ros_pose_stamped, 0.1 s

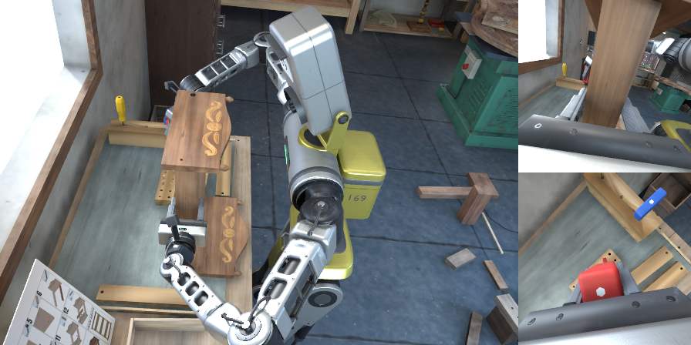R 438 -370 206, 31 -18 -93, -52 -85 -1, 42. L 352 57 297, -2 -100 0, -100 2 0, 60. Base. Camera 282 883 1166, -9 -74 -67, -99 2 11
right_pose: {position: {x: 0.4383, y: -0.3699, z: 0.2059}, orientation: {x: 0.946, y: -0.267, z: 0.179, w: 0.045}}
right_gripper: {position: 0.0418}
left_pose: {position: {x: 0.3518, y: 0.0569, z: 0.2969}, orientation: {x: 0.496, y: -0.505, z: 0.494, w: 0.504}}
left_gripper: {position: 0.0598}
base: {forward: 0.0000, left: 0.0000, turn_left: 0.000}

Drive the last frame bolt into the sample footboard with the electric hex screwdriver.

right_pose: {position: {x: 0.4375, y: -0.3692, z: 0.2049}, orientation: {x: 0.945, y: -0.268, z: 0.180, w: 0.046}}
right_gripper: {position: 0.0318}
left_pose: {position: {x: 0.3515, y: 0.0567, z: 0.2969}, orientation: {x: 0.495, y: -0.507, z: 0.491, w: 0.507}}
left_gripper: {position: 0.0495}
base: {forward: -0.0001, left: 0.0000, turn_left: 0.000}
